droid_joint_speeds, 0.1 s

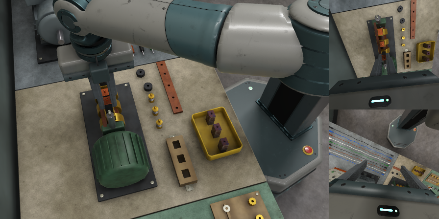R joints 125 64 -80 138 -48 104 -99, 322 -301 399, 0 0 -100, 0 100 0, 128. L joints 98 6 -105 66 -77 81 -48, 703 -16 170, 0 1 -100, -96 28 0, 15. Torso joints 729. Camera 809 380 763, -29 -45 -85, -85 52 2

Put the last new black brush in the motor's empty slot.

[0.00, 0.00, 0.00, 0.00, 0.00, 0.00, 0.00, 0.00, -0.09, -0.01, -0.04, -0.01, -0.06, -0.08, 0.01, 1.00, 0.000]
